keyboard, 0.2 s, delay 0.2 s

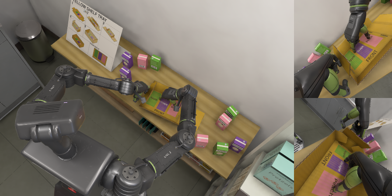R 101 1301 663, 1 100 1, -86 0 51, 58, tips 15 -3 125, 12 97 126, 6 44 72, -10 40 65, -21 39 59. L -50 1249 678, -7 100 -4, -67 -8 -74, 28, tips 16 -17 107, 16 -76 107, 6 -44 74, -10 -40 66, -22 -39 59. Base. Camera 2116, -1 88 47, 100 1 0

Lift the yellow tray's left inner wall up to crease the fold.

R> z2
